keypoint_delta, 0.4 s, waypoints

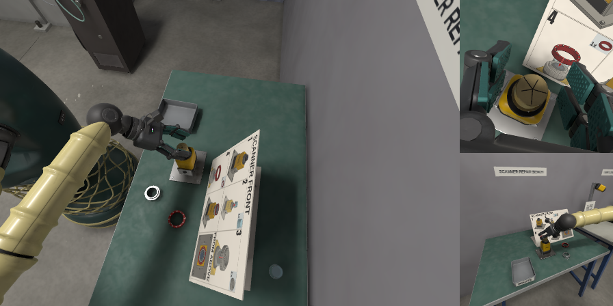R -143 642 350, 74 67 6, 8 0 -100, 63. Camera 813, 1 89 45, 100 -2 0

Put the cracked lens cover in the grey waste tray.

R500505500501500501501500501
